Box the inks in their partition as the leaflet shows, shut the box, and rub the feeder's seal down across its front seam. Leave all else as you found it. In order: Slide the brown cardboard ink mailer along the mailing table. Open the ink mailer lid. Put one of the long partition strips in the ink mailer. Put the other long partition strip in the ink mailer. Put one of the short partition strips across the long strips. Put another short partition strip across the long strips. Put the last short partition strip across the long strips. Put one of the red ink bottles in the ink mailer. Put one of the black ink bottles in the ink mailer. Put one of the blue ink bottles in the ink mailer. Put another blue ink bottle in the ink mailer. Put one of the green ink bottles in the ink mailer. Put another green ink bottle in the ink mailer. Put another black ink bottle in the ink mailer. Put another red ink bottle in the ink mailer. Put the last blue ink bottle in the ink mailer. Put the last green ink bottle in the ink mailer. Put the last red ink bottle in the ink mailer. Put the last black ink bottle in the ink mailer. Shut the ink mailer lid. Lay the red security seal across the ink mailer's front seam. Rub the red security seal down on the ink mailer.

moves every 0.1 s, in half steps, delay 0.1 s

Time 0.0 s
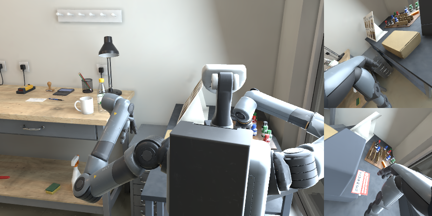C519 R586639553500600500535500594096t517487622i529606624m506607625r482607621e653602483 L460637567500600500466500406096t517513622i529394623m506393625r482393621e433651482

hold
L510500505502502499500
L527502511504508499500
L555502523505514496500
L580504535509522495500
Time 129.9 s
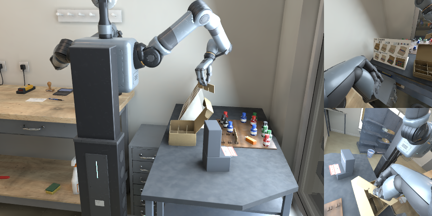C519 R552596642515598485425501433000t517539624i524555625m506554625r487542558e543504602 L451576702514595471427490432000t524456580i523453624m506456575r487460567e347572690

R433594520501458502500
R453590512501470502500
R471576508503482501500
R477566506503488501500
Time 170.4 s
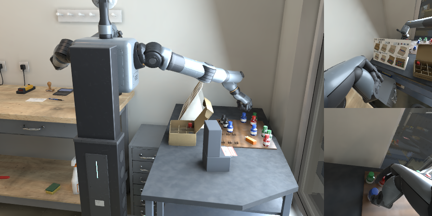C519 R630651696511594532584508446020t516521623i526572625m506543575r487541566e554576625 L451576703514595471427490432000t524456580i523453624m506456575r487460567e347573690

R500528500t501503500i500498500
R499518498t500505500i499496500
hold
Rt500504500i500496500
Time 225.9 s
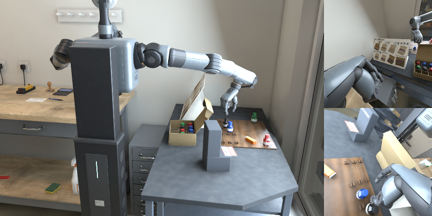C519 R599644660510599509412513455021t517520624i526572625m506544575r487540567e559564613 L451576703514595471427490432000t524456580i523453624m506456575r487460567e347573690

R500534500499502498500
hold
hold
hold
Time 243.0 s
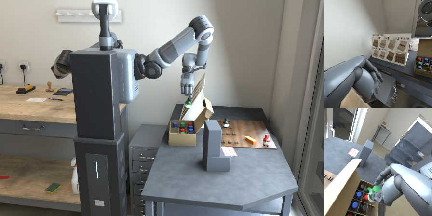C519 R530620634513599492466497406008t516528624i525560625m506545564r486542557e545520597 L451589702514595471427490432000t524456580i523453624m506456575r487460567e347586690

R411586447481530471500
R417582451482528473500
R440568464486522479500
R465552480493512487500
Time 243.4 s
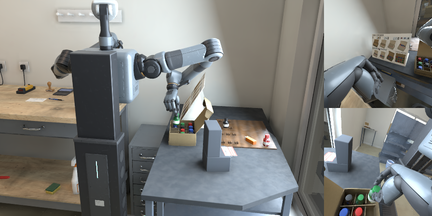C519 R515637624528593477450494414008t516528624i525560625m506545564r486542557e559552601 L452589703514595471427490432000t524456580i523453624m506456575r487460567e347586690

R485528493
R493508498500502500500
hold
hold
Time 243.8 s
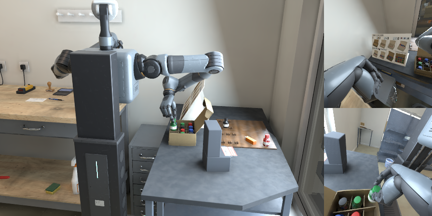C519 R514639624529593477448494415008t516528624i525560625m506545564r486542557e560558601 L451589703514595471427490432000t524456580i523453624m506456575r487460567e347586690

hold
Rt504511497r500501500
hold
R500498500
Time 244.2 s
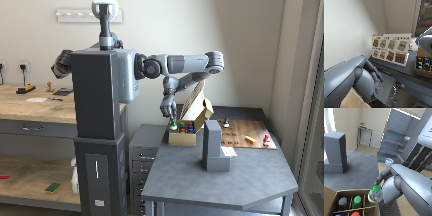C519 R514639624528593477448494415008t517528623i525560625m506545564r486543557e560558601 L451589703514595471427490432000t524456580i523453624m506456575r487460567e347586690

hold
hold
R504516494504500501500
R506532492506500500500
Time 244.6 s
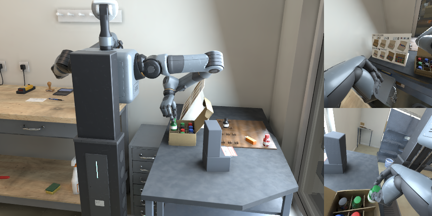C519 R515640624528593478448495415008t517528623i525560625m506545564r486543557e560557601 L451589703514595471427490432000t524456580i523453624m506456575r487460567e347586690

R502544493504500501500
R499548498
R503550501
R503548503
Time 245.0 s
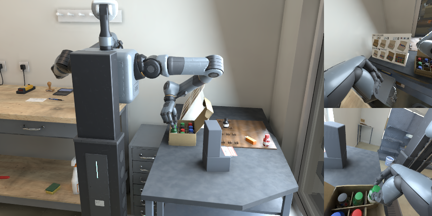C519 R515650623528594479448496414008t517528623i525560625m506545564r486543557e560565601 L451589703514595471427490432000t524456580i523453624m506456575r487460567e347586690

R501540502
R500528500502500499500t501508498i499493498
R499514503t501503499i500497499
Rt500499500i500501500
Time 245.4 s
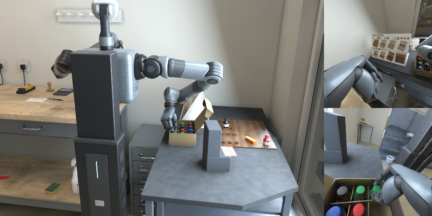C519 R516657623528594480448497414009t517527623i525561625m506545564r486543557e560571601 L451589703514595471427490432000t524456580i523453624m506456575r487460567e347586690

R499498504t500499500i500501500
R499496504t500498500i500502500
R499482503t500498500i500502500
R502462499498498501500
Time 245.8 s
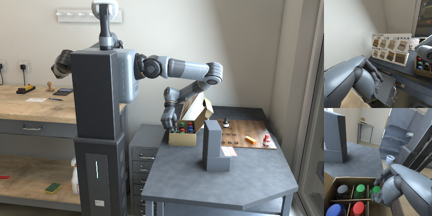C519 R515654624528594480448497414013t517525623i525563625m506545564r486543557e560570601 L451589703514595471427490432000t524456580i523453624m506456575r487460567e347586690

R517436500495490504500t500493500i501509500m500499504r500499503
R536416500489480506500t500495500m500500506r500499505
R555402500482468510500t500497500m500500506r500499505
R568392501479458514500m500500506r500499505
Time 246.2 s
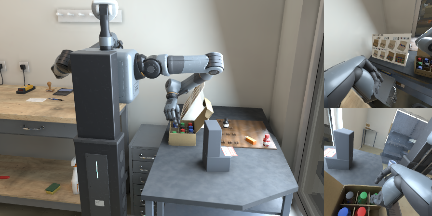C519 R524635624526594476465486407021t517520623i526572625m506545570r487542562e559554601 L451589703514595471427490432000t524456580i523453624m506456575r487460567e347586690

R577388502478456514500m500499505r500499504
R582390503476454515500r500499504
R592400508477454519500m500500502e447392489
R605414509479456524500e442408491
